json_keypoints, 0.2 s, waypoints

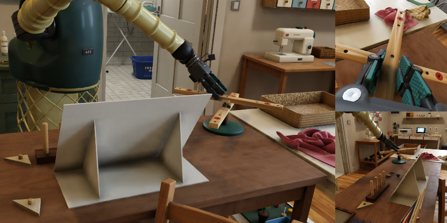R 847 188 151, 70 32 -64, 41 -91 0, 33. Camera 1692 -1020 567, -64 69 -33, 71 70 8
{"arm": {"points": [763.4, 150.4, 228.1, 836.3, 212.6, 151.1, 858.2, 164.0, 151.1]}}

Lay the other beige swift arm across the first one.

{"arm": {"points": [763.5, 151.2, 222.6, 843.5, 198.2, 145.9, 851.7, 180.0, 145.9]}}
